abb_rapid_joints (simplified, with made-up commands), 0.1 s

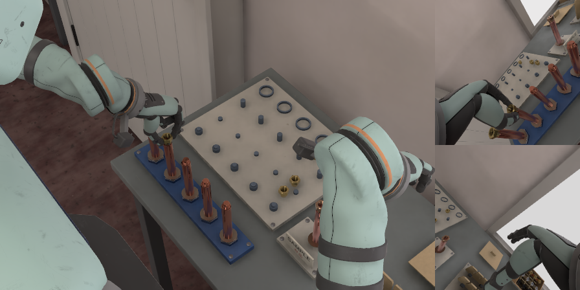R joints 31 13 -18 121 62 -142 86, 448 -130 269, 0 0 -100, 100 0 0, 81, tips 13 -10 103, 18 89 104, 3 90 105. L joints 16 67 -50 130 36 -74 89, 347 256 115, 0 1 -100, -100 7 0, 5, tips 14 -27 104, 13 -52 105, 6 -37 59. Torso joints 376. Base. Camera 2 -404 998, 35 52 -78, 80 -61 -4
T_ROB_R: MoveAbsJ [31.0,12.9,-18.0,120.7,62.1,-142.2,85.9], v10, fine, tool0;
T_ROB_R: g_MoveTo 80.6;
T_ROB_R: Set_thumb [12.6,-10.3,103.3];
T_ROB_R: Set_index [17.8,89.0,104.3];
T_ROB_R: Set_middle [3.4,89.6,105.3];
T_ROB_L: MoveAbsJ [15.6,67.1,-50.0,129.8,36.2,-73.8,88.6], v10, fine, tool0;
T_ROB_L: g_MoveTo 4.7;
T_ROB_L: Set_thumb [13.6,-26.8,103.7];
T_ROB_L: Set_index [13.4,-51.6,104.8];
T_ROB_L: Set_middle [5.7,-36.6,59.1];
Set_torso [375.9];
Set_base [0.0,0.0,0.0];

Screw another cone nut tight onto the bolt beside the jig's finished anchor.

T_ROB_R: MoveAbsJ [31.0,13.0,-18.0,120.6,62.1,-142.1,85.9], v10, fine, tool0;
T_ROB_L: MoveAbsJ [24.1,76.5,-59.0,125.0,43.7,-43.2,52.6], v400, fine, tool0;
T_ROB_L: g_MoveTo 0.0;
T_ROB_L: Set_thumb [13.5,-37.5,101.0];
T_ROB_L: Set_index [14.8,-42.5,101.7];
T_ROB_L: Set_middle [5.7,-36.6,56.7];
Set_base [-0.1,0.0,0.0];
